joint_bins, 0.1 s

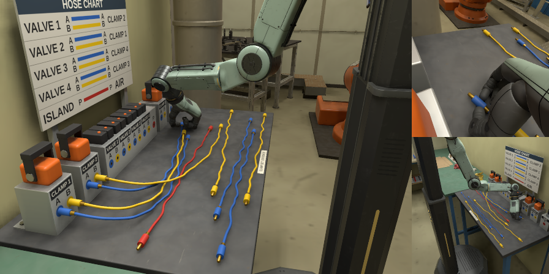R joints 19 13 69 -34 -86 136, 495 -286 -1, 31 -21 -93, -80 -58 -14, 6, tips 23 37 129, 24 72 129, 8 52 89, -14 48 79. Torso joints 830. Base. Camera 154 866 462, 19 -90 -39, -98 -21 0

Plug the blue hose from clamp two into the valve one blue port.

128 128 128 128 128 128 0 128 134 125 129 122 124 128 128 127 128 128 127 128 128 128 128
